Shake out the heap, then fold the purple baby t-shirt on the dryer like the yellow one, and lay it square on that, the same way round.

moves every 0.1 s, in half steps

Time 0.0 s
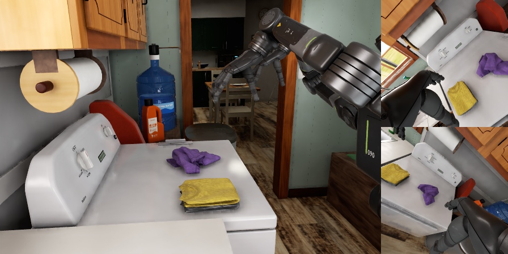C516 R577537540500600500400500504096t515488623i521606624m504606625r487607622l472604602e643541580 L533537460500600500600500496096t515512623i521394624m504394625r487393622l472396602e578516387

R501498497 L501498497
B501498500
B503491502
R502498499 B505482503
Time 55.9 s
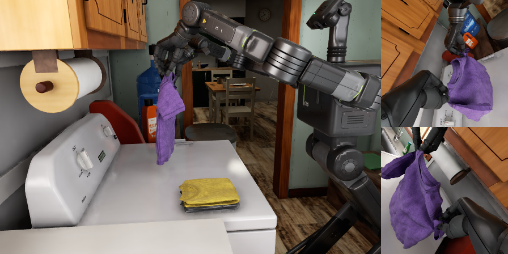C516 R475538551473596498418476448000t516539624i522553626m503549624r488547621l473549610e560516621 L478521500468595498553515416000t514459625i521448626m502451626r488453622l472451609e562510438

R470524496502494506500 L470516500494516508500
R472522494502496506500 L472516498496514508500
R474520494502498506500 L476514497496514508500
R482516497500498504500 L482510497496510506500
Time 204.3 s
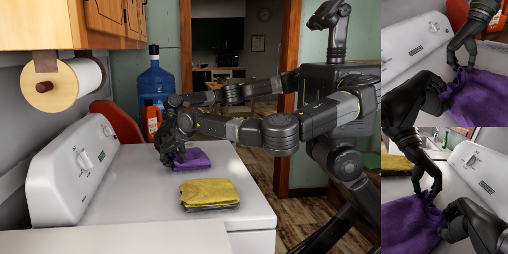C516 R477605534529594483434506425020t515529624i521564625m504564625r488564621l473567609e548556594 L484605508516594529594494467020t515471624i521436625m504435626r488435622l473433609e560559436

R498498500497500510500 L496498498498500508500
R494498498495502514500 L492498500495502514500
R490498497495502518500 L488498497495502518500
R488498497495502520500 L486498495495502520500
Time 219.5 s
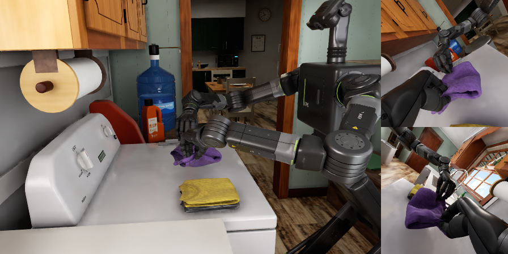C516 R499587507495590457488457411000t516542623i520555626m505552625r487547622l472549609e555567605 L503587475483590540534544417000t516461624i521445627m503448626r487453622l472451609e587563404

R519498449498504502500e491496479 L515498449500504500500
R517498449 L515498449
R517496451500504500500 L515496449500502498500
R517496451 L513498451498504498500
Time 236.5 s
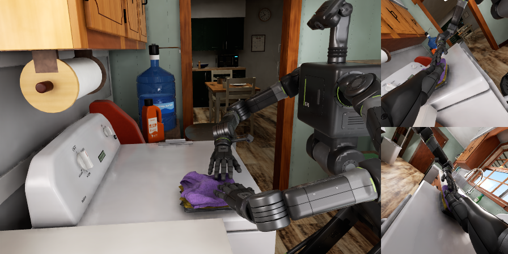C516 R529614478495591458489458410030t555603575i527644597m504653602r482644599l460623586e557577593 L532614425490591541522542412029t555396575i527357597m505346602r482355598l460379588e612562392

R484450501r500501499 L484448501i500499499r501499499
R472452500m500502498 L472450500m500499498
R464464500m500503496l500501498 L464464500
R460478498 L460480500
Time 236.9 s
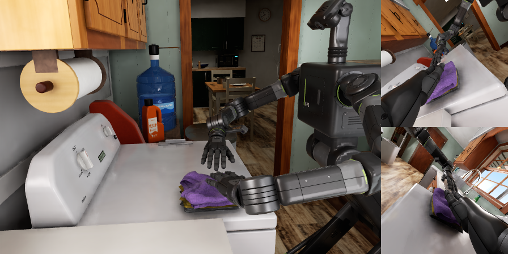C516 R522606477495591458489458410030t555603575i527644597m504652604r482645598l460623585e554573592 L525606425490591541521542412029t555396575i527356597m505348604r482355597l461379588e608561393

R458490497 L458490499m500499498
R456496499l500501499 L456494499m500498497
R456496499 L456496499
R458498499m500503497 L458498499m500497497
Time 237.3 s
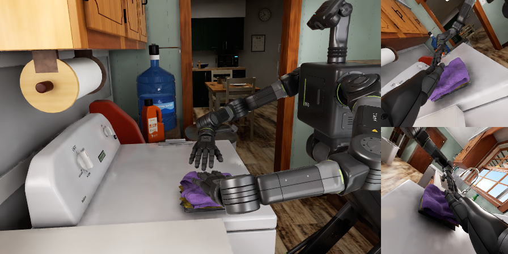C516 R512605477496591458489458410029t555603575i527644597m504651605r482645598l460623585e553573587 L516605424490590541522543412029t555396575i527356596m505349605r482355597l461379588e597563398

R466498500l500501498 L464498500
R474498500 L474498500m500497496
R484496501m500502498e495492488 L486496501
Rm500501499l500501499 L496496502m500500499
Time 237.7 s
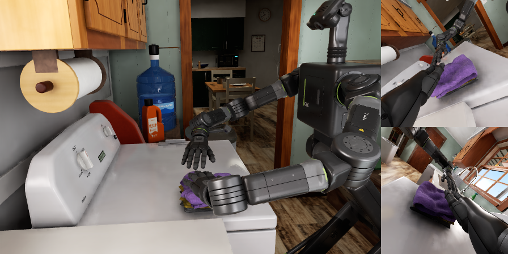C516 R507605476495591458489458410031t555603575i527644597m504655601r482645598l461622587e553572583 L510605424490591541521542412030t555396575i527356596m505346601r482355597l461379588e590563403

Rm500501499 Lm500501501
Rl499502498
Rl499502498
R502502502 L502502502
R502508502 L502508502
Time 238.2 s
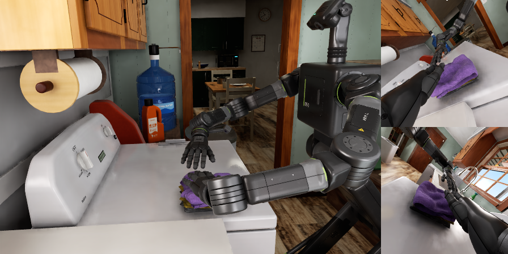C516 R507605476495591458489458410031t555603575i527644597m504655600r482645598l460624584e552572583 L510605424490591541522542412030t555396575i527356596m505347602r482355597l461379588e590563403

R502514502l500499500 L502514502
R502520502l500499501 L504518502
R502524502 L504522504
R502526502 L502526504
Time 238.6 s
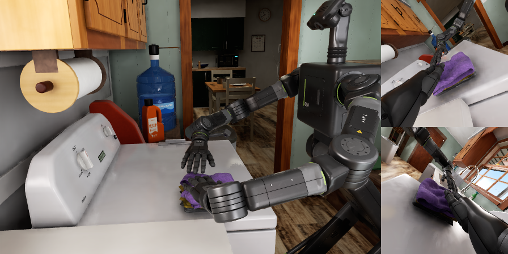C516 R507610476495591458489458410031t555603575i527644597m504655600r482645598l460623584e554574582 L510610424490591541522542412030t555396575i527356596m505347602r482355597l460379587e589565404

R502528500 L502530502e489504511
R502530500 L502530502
R502528502 L502526502
R502526504 L502524502
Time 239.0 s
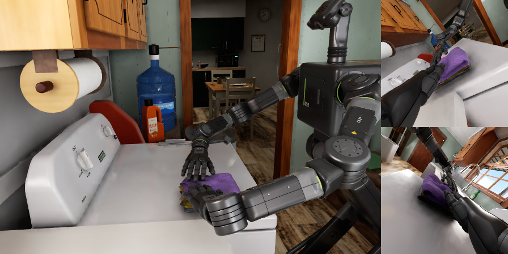C516 R507617476495591458489458410031t555603575i527644597m504655600r482645598l460623585e556578580 L510617424490591541521542412030t555396575i527356596m505347602r482355597l460379587e587567406

R502518504 L502518502
R504514502 L502514502
R502508500
L502502502
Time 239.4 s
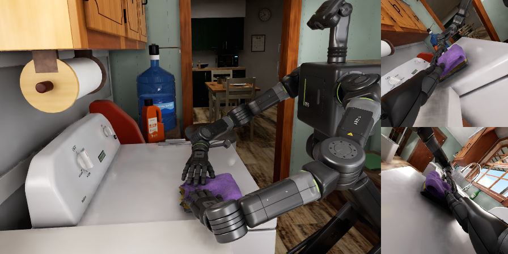C516 R507620476495591458489458410031t555603575i527644596m504655600r482645597l460623585e557580580 L510620424490590541521543412030t555396575i527356596m505346602r482355597l460378587e586568408

R502500502 Li500501501
hold
Rr500499501 Lm499501501
Li499501501
Ri500499501
R502500502r500499501 Li500501501
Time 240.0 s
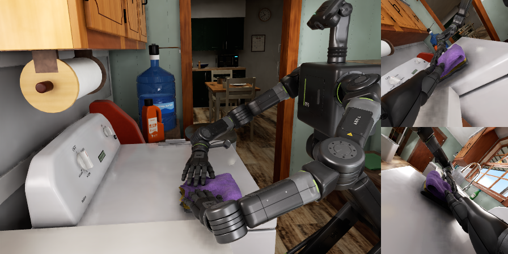C516 R507620476495591458489458410031t555603575i526644596m504655600r482645597l460623585e557580580 L510620424490590541521543412030t555396575i526357597m504347602r482355597l460378587e586568408

R502502502 L502500502
R502502502 L502502502t501500500i500501501
R502504502i501499501 L504504502
R502504502 L504504502
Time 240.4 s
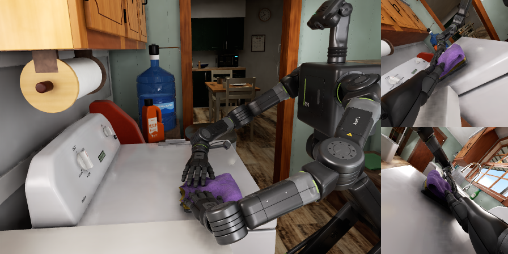C516 R507621476495591458489458410031t555604575i527644596m504655600r482645597l460623585e557580579 L510621424490590541521543412030t556396574i526357596m504347602r482355597l460378587e585568408

R502506502 L502504502
R502506502t501501500i500499502r500498501 L502504502i500501502r500501501l500498497
R502506502 L502506502
R502506502 L502506502l499498497
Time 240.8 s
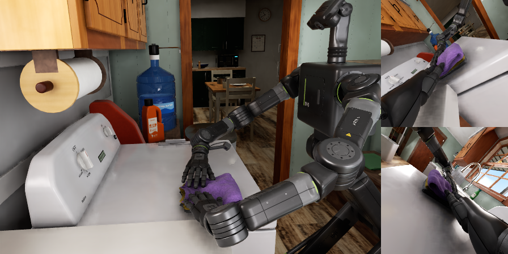C516 R507622476495590458489457410031t556604574i527644596m504655600r482645597l460623585e557581579 L510622424490590542521543412030t556396574i526356596m504346602r482355597l461378586e585569409

Ri500498502 Lt501500500m500501501l499498496
R502504502m500499500r501498503 L502504502i501502502l499498496
Rm500499500 Lt502501500l499498495
Rt501499500i500498502m500499500 Lt499500500l499498496
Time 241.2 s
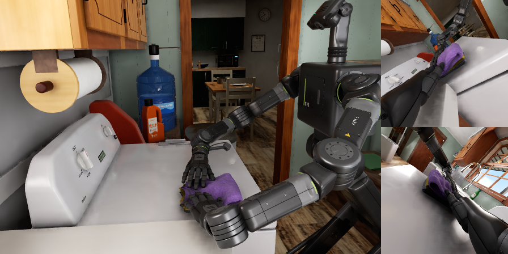C516 R507622476495590457489457410029t555604574i527644597m504654602r483644598l460623585e557581579 L510622424489590542521543412030t556396574i527356596m504346602r482355597l460377586e584569410

Rm500500498r500499502 Lt500500501i500503503m500501501r500501502l499498495
Rm500500498 Ll499497494
Rt501500501i501498502m500501497r500499501 Ll500498496
Rm500502495 Lt501501501r499501501l500499498
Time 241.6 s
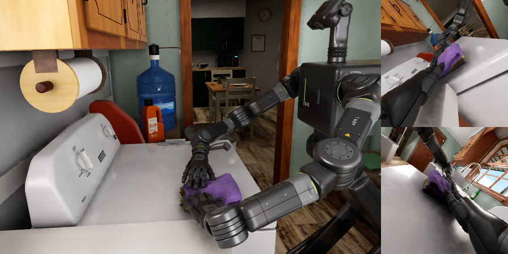C516 R507622476495590457489457410030t556604574i527643597m504653602r483644598l460623585e558581579 L510622424489590542522543412029t556396574i527356596m504347602r482355598l460376584e584569410

Rt500500501m500503494 Lt500501501r499500500
Rm500503494 Lr500501500l500499499
Rm500500501r499499501 Lm501501501l500499499
Rt501499501m500498504 Li501503503r500502501
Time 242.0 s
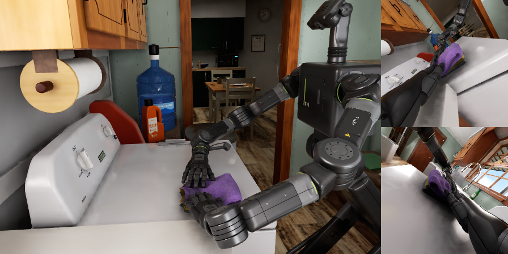C516 R507622476495590457489457410031t556604574i527644596m504656598r482645597l460623585e558581579 L510622424490590542521543412030t555396574i527356596m505347602r482355597l460376584e584569410

Rm500497505 Lm500501502l500499499
Li500503504
hold
Rt500500501m500498502
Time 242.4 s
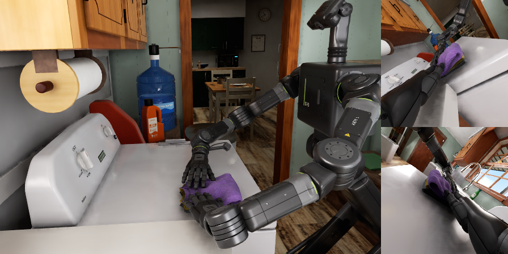C516 R507622476495590457489457410030t556604575i527643597m504654601r482645597l460623585e557581579 L510622424490590542522543412030t555396574i527357597m505347602r482356597l460376584e584569410

Ri500498502
Rt501500500 L502500502m500501501r500500501
R500496504t499500500 L502494502
R500488504t502499500r500499502 L502486502
R502474502t501500500i500499502 L502474502i500502502m500501500
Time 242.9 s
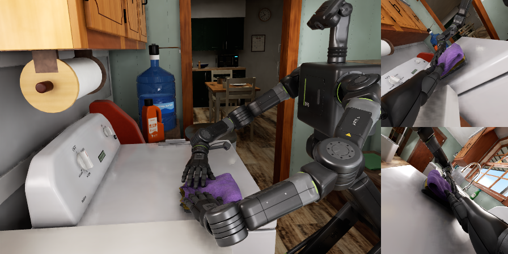C516 R507621476495590458489457410030t556604575i527643597m505653602r482645598l460623585e557581579 L510621424490590542521543412029t555396574i527357598m505347603r482355598l460376584e585569409

R502464502t499500500i500499502r501500501 L502464502
R502454502t501500500e483472511 L502454502m500499499
R502452502t499500500i500501499r500501499 L504450502t500499500i500499498r500500499
R504450508m500501499 L504450496i500498498
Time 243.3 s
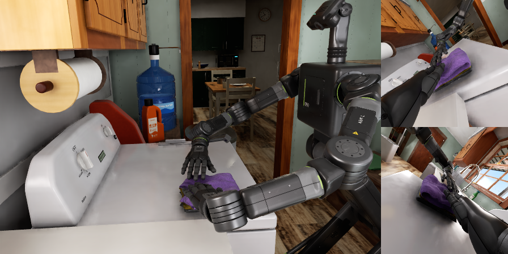C516 R507613476495591458489458410030t557603575i527642598m505653603r483645598l460623585e554576582 L510613424490591541522542412029t556397575i527359599m505347602r482356598l460376584e588566405

R505452516t499501500 L507450490i500498498r500499499
R505452524t498501500 L509452481t501500500
R506456532 L510454475t500500499
R508460539 L512460469
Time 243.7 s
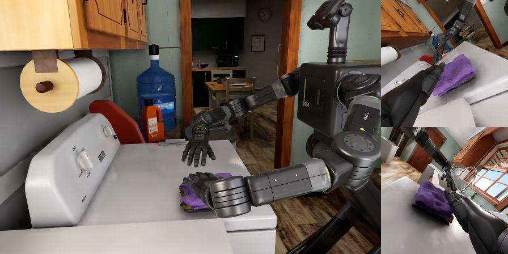C516 R508603481495591458489458410030t555604575i527643597m505654602r482645598l460623585e553572588 L511603420490591541521542412030t557397574i527357597m505347602r482355597l460376584e590562402

R510466541 L514466467t499500500e498476492
R510472541 L516472465t498499501
R510476541e504486538 L518476461t500500501
R512482541e506488538 L518482463t499500500
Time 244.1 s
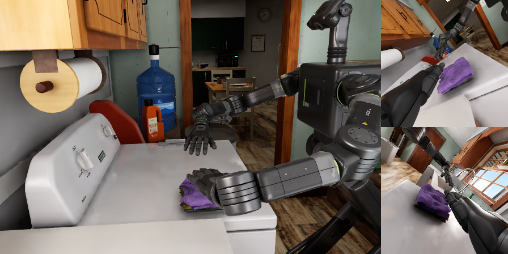C516 R509598489495591458489458410030t555604575i527643597m505654602r482645598l460623585e553569597 L514598411490591541522542412029t556396575i527357597m505347602r482355597l460376584e590558401

R514486541 L516484465t501500500
R512492535 L516490473t500500499
R508492527 L511492481
R507496516 L509496489
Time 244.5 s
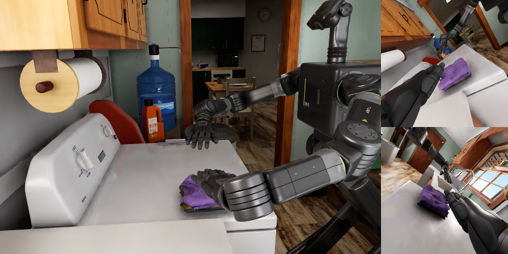C516 R511596496495591458489458410030t555604575i527643597m505654602r482645598l460623585e555568604 L517596405490591541521543412029t555396574i527357597m505347602r482355597l460376584e589556401

hold
Lt500500501
hold
hold
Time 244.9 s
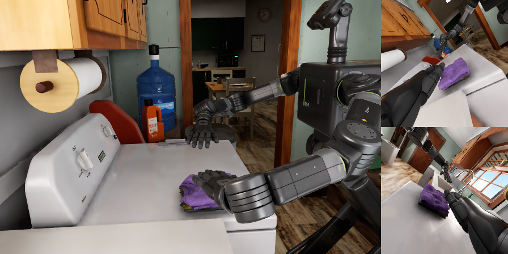C516 R512596497495591458489458410030t555604575i527643597m505654602r482645598l460623585e555568604 L517596404490591541521542412030t556396575i527357597m505347602r482355597l460376584e589556401

R507494510500502500500 L508494502500496500500
R515490519500506500500 L516492505500492500500
R524486530500510500500 L528486506500488500500
R532484540500514502500 L538482508500486500500t501500500
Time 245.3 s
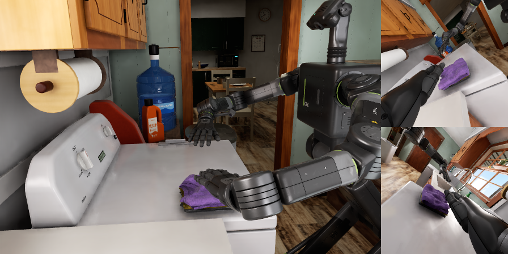C516 R514594500494591459486458410030t555604575i527643597m505654602r482645598l460623585e557567609 L520594404488591540526542413030t556396575i527357597m505347602r482355597l460376584e597556396

R539480548500516500500 L544478509500482500500
R543478553500516500500 L545478511500480502500t499500500
R543478555500518500500 L546476509500478502500t497499500
R543478555500520500500 L548476509502478500500
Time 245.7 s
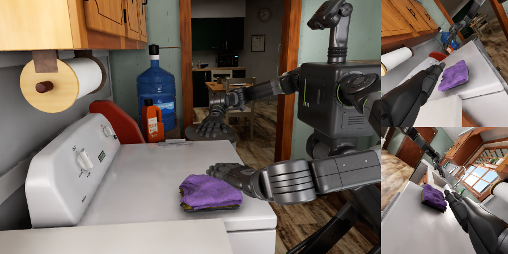C516 R522590511488591460475458413030t555604575i527643597m505654602r482645598l460623585e563563623 L529590406482591538539542418030t556396575i527357597m505347602r482355597l460376584e617552388

R543478555498518500500 L547476511502478500500t499499500
R543478555500518498500e541486555 L547476511500478500500t501500500
R543480555500518498500 L548476509500478500500
R543478555500518500500 L546476509500478500500t501500500
